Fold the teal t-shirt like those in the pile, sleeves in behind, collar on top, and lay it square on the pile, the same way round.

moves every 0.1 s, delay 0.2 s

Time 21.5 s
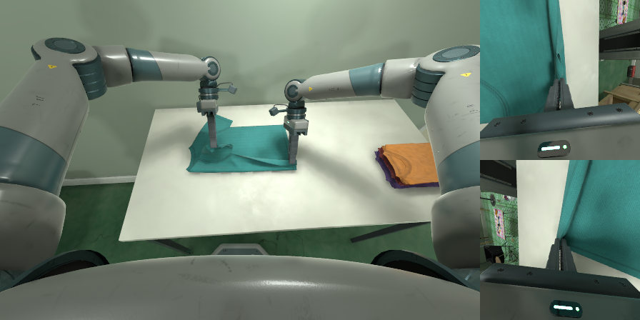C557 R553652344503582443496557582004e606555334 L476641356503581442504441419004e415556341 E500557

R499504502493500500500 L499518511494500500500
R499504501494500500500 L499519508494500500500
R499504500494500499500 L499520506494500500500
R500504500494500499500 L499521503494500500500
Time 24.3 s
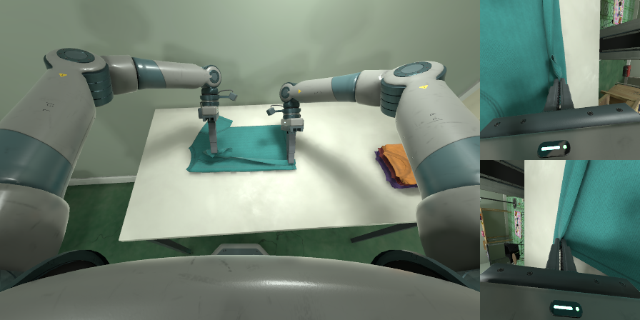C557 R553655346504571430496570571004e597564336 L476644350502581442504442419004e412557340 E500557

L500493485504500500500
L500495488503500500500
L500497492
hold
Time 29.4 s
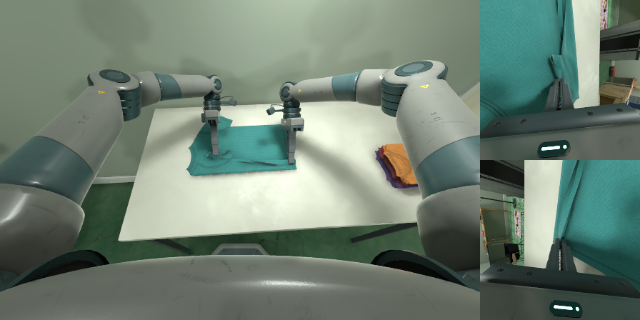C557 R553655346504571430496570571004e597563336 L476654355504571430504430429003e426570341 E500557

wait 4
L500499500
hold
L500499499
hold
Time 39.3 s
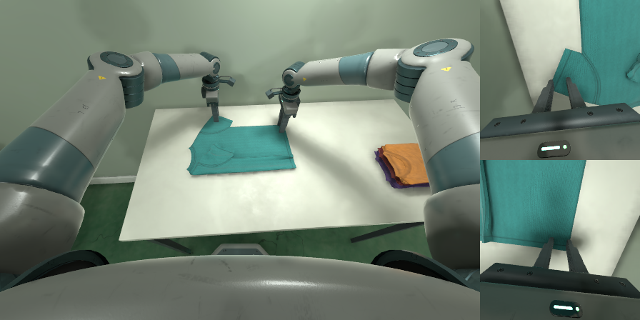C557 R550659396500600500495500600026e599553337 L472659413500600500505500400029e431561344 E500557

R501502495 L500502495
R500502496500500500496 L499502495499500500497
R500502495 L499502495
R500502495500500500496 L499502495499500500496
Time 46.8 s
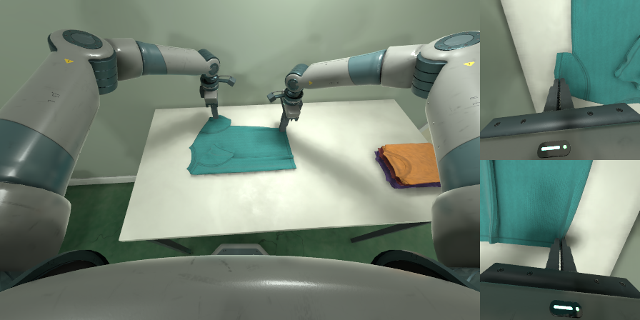C557 R550656391500600508494492600004e606548334 L473650407499599510505510401004e418548342 E500557

R501492493506500500500e506492497 L501478480508500501500
R501492492507500500500e507489496 L501479476508500500500
R500492491507500500500e507491496 L501480473508500500500
R500494489507500500500 L501483470509500500500
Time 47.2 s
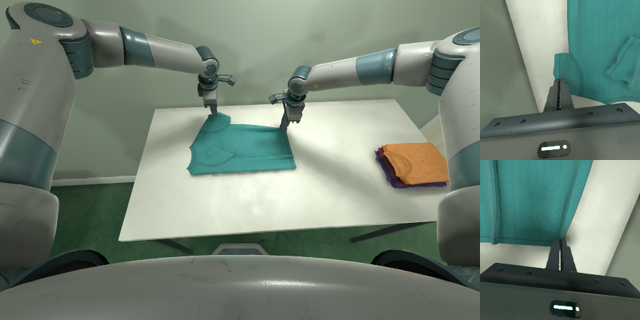C557 R550653390499599516494484599004e610544332 L473642401498598520505520402004e412537340 E500557

R500494488507500501500 L502485467509500501500
R500495488508500501500 L502488464509500501500
R501496487508500501500 L502492463509500501500
R501498487508500500500 L502496462510500500500
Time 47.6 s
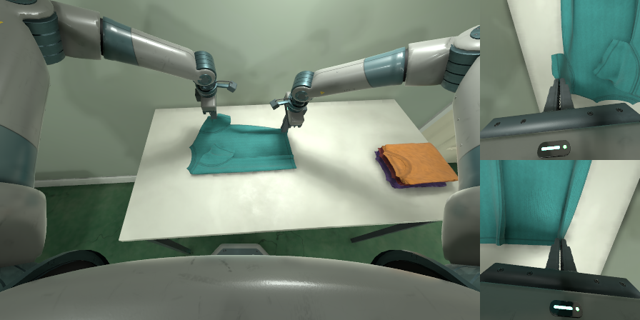C557 R551651386499597525495475597004e614542330 L473636391498595532505532405003e407530337 E500557

R501499487508500500500 L501500463510500500500
R500500487508500500500 L502503464509500500500
R500501488508500501500e507505496 L502507466509500501500
R500502489507500501500e507506496 L502510468509500501500
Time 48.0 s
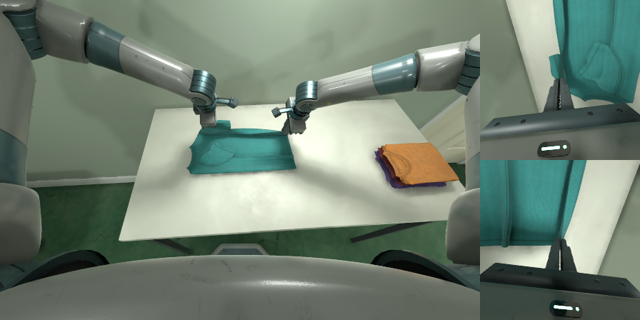C557 R551651382498594535495465594004e618543327 L474635378497590544505544410003e404530337 E500557

R500502490507500501500 L502513470509500501500
R500503490507500500500 L501515473509500501500
R500503492507500500500 L501516477509500501500e507533506
R499504493507500500500 L501516480508500500500e505539504
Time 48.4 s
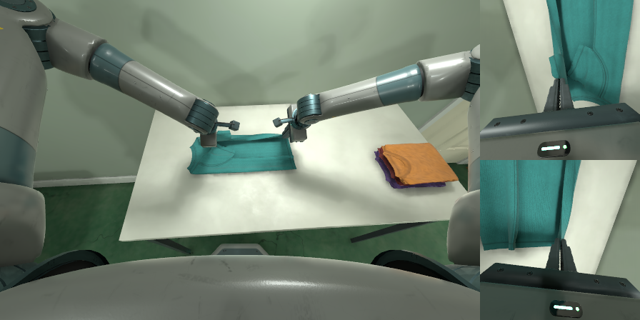C557 R551652378497590543495457590004e621546325 L475639367496584554505554416003e407537339 E500557

R500504494507500500500e501508500 L501517484508500500500e504539503
R499503495506500501500e503511498 L501516487507500500500e505534502
R500504496505500501500 L500517490507500501500e503538500
R500503497505500500500 L500515493506500501500e498539497
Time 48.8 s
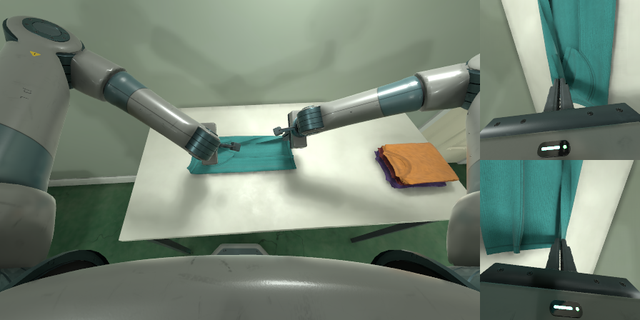C557 R551653376497586550495449586004e622550325 L475645360496578562504562422003e409550340 E500557

R499503497505500500500e503516497 L500514495506500500500
R499503498504500500500e504517496 L499513496505500500500
R500502499503500500500e505517495 L499510497504500500500
R500501500503500500500e506514495 L500507498504500500500
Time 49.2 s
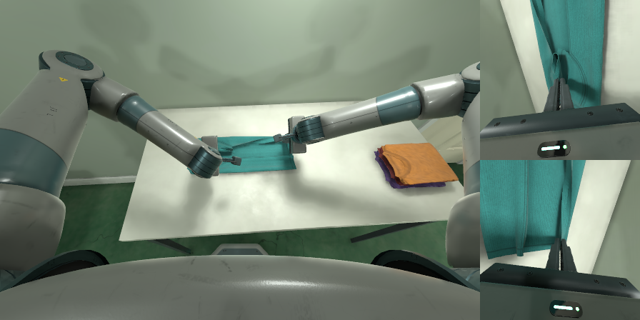C557 R551655375497583555495445583004e624555323 L475651358496573568504568427003e409562339 E500557

Re502512497 L500505498
hold
hold
hold
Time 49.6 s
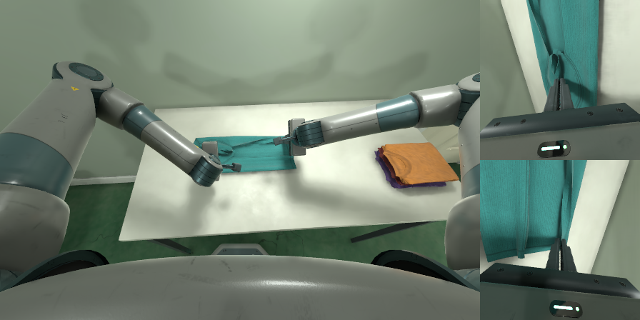C557 R551655375497582558495442582004e625559322 L475654357496571571504571430003e410565339 E500557

L500499497
L500499495
L500499493
L500499491
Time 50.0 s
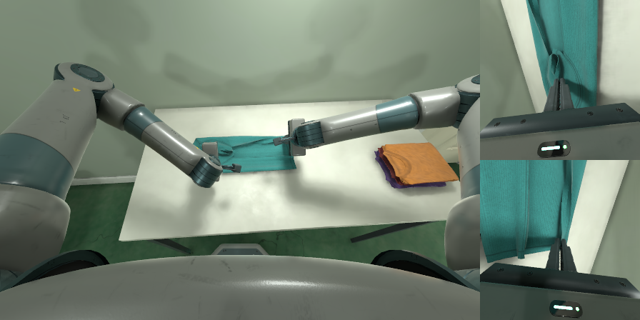C557 R551656375497582558495442581004e626559322 L475654357496571571504571430003e410566339 E500557

L500500490
L500500489
L500499491
L500499493
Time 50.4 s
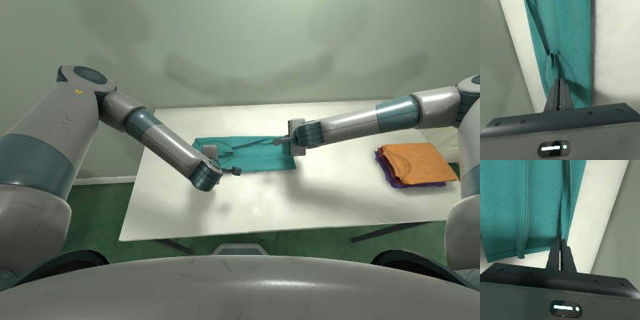C557 R551656375497582558495442582004e626559322 L475654354496571571504571430003e411567339 E500557

L500499496
hold
hold
L499499499
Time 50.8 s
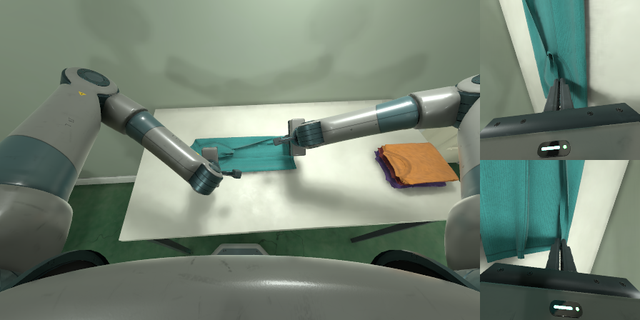C557 R551656375497582558495442581004e626559322 L476654352496571571504571430003e412568339 E500557

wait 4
L500499497
R500499499500500500510 L500499495
R500498500500500500503 L500499493
R500497501 L500499494500500500504
R499495502500500500503 L500498494
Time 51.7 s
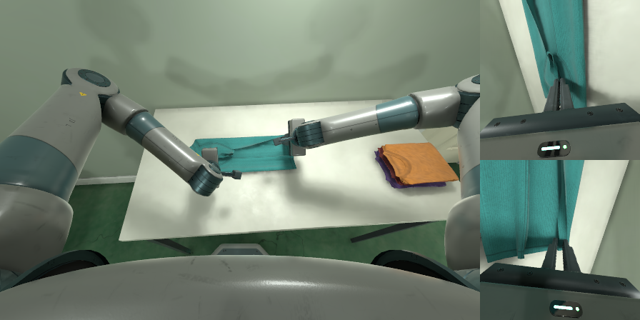C557 R551656375497582558495442582012e626559322 L476654351496571571504571430003e412569339 E500557

R499494503500500500523 L500496495500500500511
R499494504498500500500 L499494495
R499494503496500500512 L499494495500500500510
R499493499492500499500 L500494495
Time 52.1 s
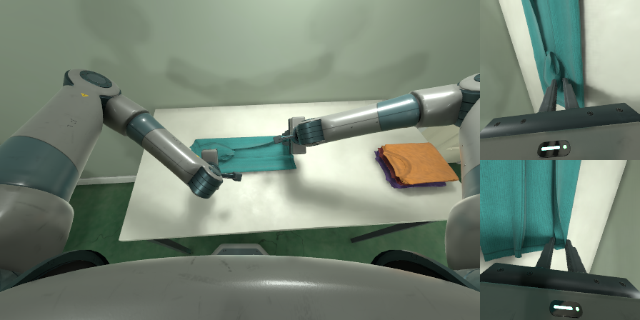C557 R551654377497582557496443582028e626558322 L476653349496571571504571429016e412569339 E500557

R500492496489500499512 L500495494500500500510
R500492493486500499500 L500496493e505498501
R500493492485500499508 L500497492
R500494492484500499500e488478508 L500498493
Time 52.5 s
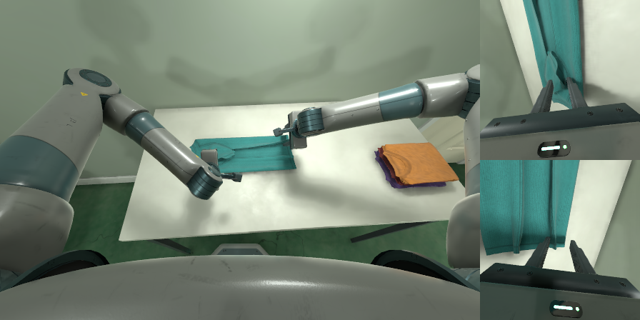C557 R551652376498589546495454588052e624552323 L476651347496571571504571429036e413569339 E500557

R499496493484500499500e486480509 L500499494
R499496495489500499500
hold
R500499498498500500500
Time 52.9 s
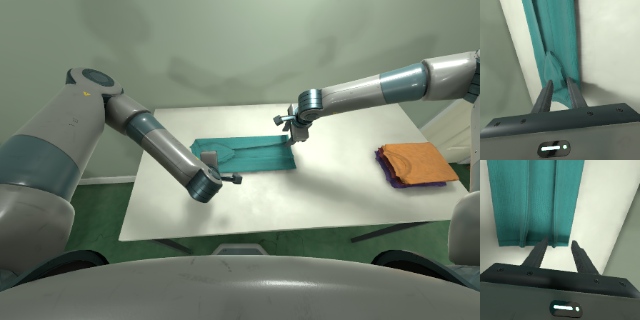C557 R551650374499596529495470595060e621544326 L476650345496571571504571429036e414569340 E500557

hold
hold
R499498497499500500504 L498498500498500500500
R499498495498500500510 L497497501496500500503
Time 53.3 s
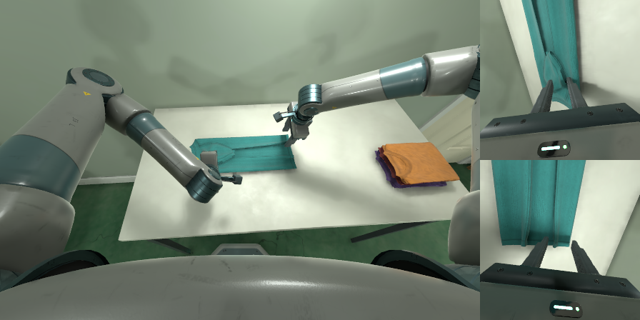C557 R551650374498596528495472596060e620543326 L476650345496571571504571429036e414569340 E500557

R499497494497500500500 L497496503494500500500
R499497493496500499507 L496497504493500500500
R499497492496500499500 L496496505492500499500
R499497491495500500509 L495496505491500499505
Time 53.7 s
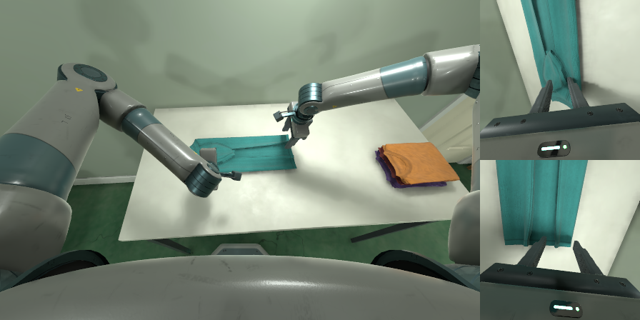C557 R551649372499597524495476597077e620543326 L475649346496575566504566425039e411565339 E500557

R499497490494500500500 L495495506490500499500
R500497490493500500509 L495496506489500499503
R499498490493500499500 L495496507487500499500e481473495
R499499490493500499506 L495497508486500499504
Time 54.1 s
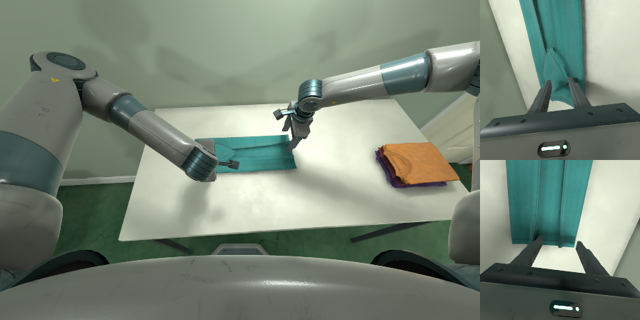C557 R551648369499598517495483598095e620541326 L473648349496583556504556418047e404557338 E500557

R499500489493500499500 L495497509486500499500
R499501489494500500506 L495499510485500499500
R499502489494500500500 L495500512484500499500
R499503489494500500505 L494501514483500499506
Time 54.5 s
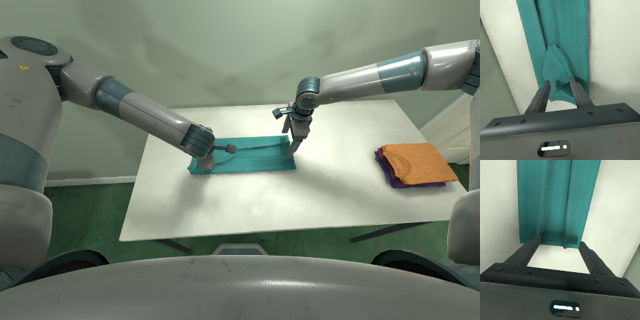C557 R551650366500600509495491599107e618542327 L472649352497591541505541409051e399550336 E500557

R499504491494500499500 L494502515482500499500
R500505493495500499500 L494503516481500498503
R500509496 L496504513481500498500
R500513497499500500496 L497504509481500498500
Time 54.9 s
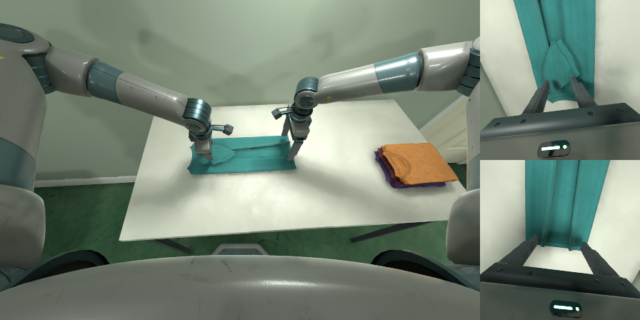C557 R550651362500600501495499600112e617543328 L470650358498598519505519402060e396545335 E500557

R500513498 L499506504487500499500
R500511498500500500483 L500509500493500499500
R500506498 L500511496
R500502498500500500490 L500510494e505506502
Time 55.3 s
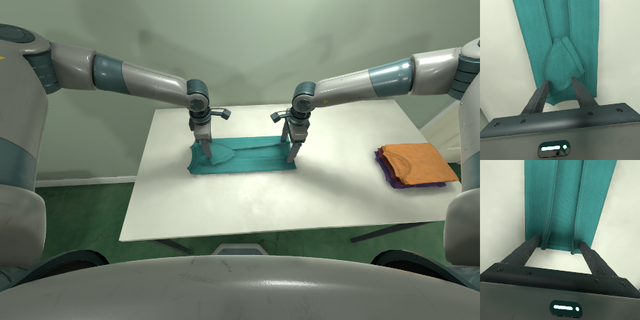C557 R550656362500600500494500600091e616546328 L469652360500600501505501400060e397547335 E500557

R500500498500500500490 L500506491
R500500498500500500490 L500502486
R500500498501500500490 L501500479500500500500
R500500498501500500490 L501499472
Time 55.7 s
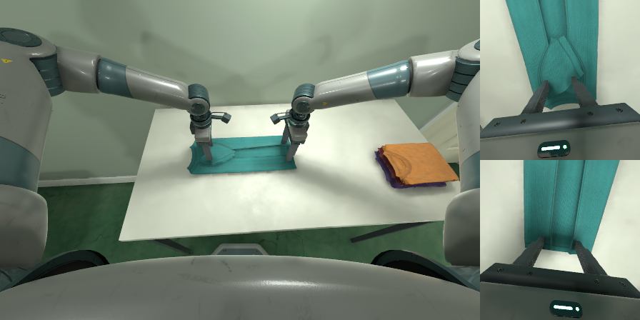C557 R551657361500600500494500600073e616547328 L469655358500600500505500400060e397548335 E500557

R500499498500500500490 L501499467
R500499498500500500490 L502499465
R500499499500500500490 L502499464
R500500499500500500490 L503499466e503500501
